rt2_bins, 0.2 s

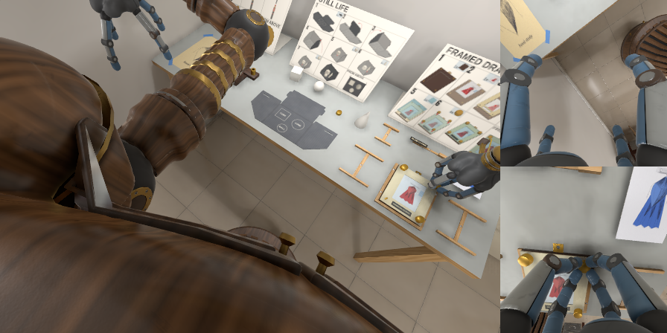R 639 -467 40, 0 1 -100, -78 -62 -1, 17, tips 0 -17 179, 19 0 178, 1 20 178, -18 1 179. L 501 639 317, 0 0 -100, 0 -100 0, 195, tips 0 110 179, 110 0 179, 0 -110 179, -110 0 179. Base. Camera 92 27 744, 38 20 -90, 45 -89 0

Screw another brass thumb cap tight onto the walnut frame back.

0 128 128 128 128 130 111 252 128 128 128 128 128 128 128 128 128 128 128 128 128 128 128 128 128 128 0 128 128 128 128 128 128 128 128 128 128 128 128 128 128 128
